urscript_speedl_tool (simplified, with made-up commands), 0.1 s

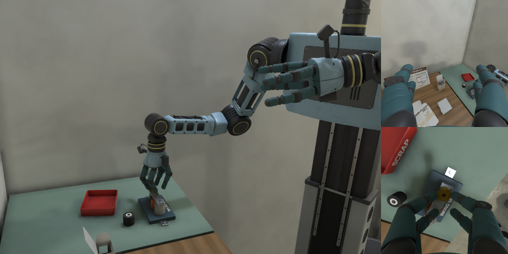R -100 542 1038, -1 100 -1, 66 1 75, 22, tips 18 -20 131, 19 19 131, -19 18 130, -19 -19 130. L 155 108 642, -96 22 14, 14 -3 99, 112, tips 19 66 131, 19 -66 131, -19 -66 131, -19 66 131. Camera 620, 1 30 95, 100 -4 0

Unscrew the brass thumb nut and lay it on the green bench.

right: speedl(in_tool([-0.012, 0.006, 0.003, 0.00, 0.00, -0.20]), a=5)
right: rq_move(212)
right: set_thumb([0.000, -0.044, 0.008])
right: set_index([0.000, 0.026, 0.006])
right: set_middle([0.000, 0.000, 0.000])
right: set_ring([0.000, 0.000, 0.000])
left: speedl(in_tool([0.000, 0.000, 0.000, 0.00, 0.00, 0.00]), a=5)
left: rq_move(0)
left: set_thumb([0.000, 0.000, 0.000])
left: set_index([0.000, 0.000, 0.000])
left: set_middle([0.000, 0.000, 0.000])
left: set_ring([0.000, 0.000, 0.000])
